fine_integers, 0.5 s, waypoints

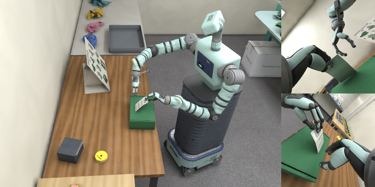R 608 -55 156, 0 0 -100, 56 83 0, 35, tips 13 15 104, 17 63 105, 4 63 105. L 571 39 157, 81 -36 -47, -43 19 -88, 0, tips 13 -35 103, 18 -43 104, 3 -44 104. Base. Camera 1191 1162 1292, -35 -68 -65, -91 42 4
60848,-5514,15582,9264,30013,16,3537,1262,1531,10442,1735,6311,10543,357,6345,10530,57137,3919,15726,-12487,19239,-11617,0,1303,-3461,10311,1778,-4282,10450,307,-4428,10425,0,0,0

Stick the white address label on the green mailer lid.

62823,1486,10234,9266,30004,-4,3569,1275,1515,10441,1737,6318,10541,354,6317,10532,55668,4771,10276,-12508,19348,-11560,0,1405,-4288,9991,1673,-3626,10159,335,-4142,10271,-62,-56,1
